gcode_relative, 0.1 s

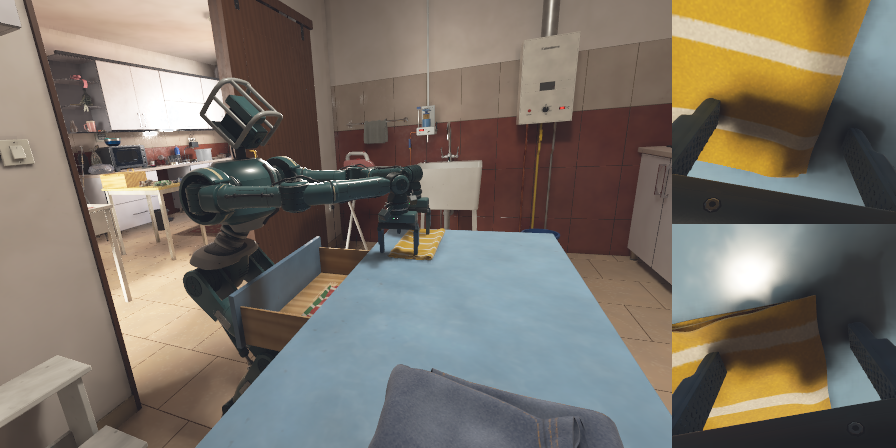R 606 -20 815, 0 0 -100, -100 -1 0, 95. L 608 196 815, 1 1 -100, -100 -1 -1, 94. Base. Camera 848 -990 1172, -41 88 -25, 91 40 -8

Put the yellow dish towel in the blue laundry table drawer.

T1 G91 G1 X-0.7 Y-3.1 Z1.0 A0.0 B0.0 C0.0 S94.7
T2 G91 G1 X-0.7 Y-3.1 Z0.0
